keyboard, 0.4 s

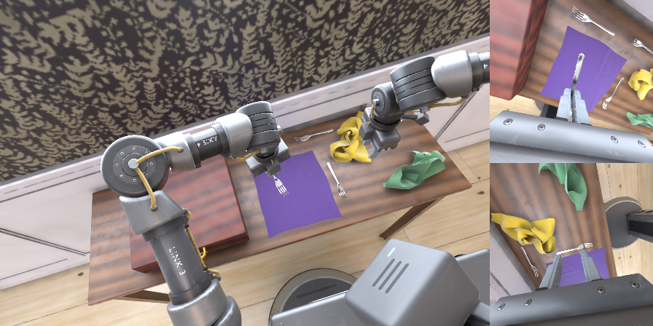R 260 685 410, 0 100 0, 16 0 -99, 35. L -23 700 362, 7 100 4, 90 -8 44, 5. Base. Camera 883, -13 86 49, 99 15 0

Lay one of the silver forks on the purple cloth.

R> d1 f6 w3 e12 x3 L> d13 f12 w13 e16 j2 x5
